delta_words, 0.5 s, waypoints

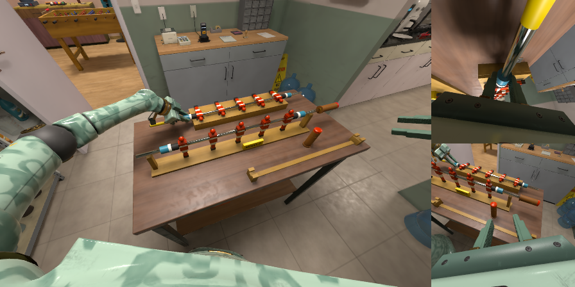R 559 297 318, -52 51 69, 65 -29 70, 42. L -146 463 553, 52 74 43, -31 -30 90, 26. Base. Head 7 50. Camera 521, 0 77 64, 100 0 0

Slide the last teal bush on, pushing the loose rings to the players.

R right 2 down 2 away 1 tipaway 0 L right 2 near 1 tipright 1 close 9 B500500499 E501500
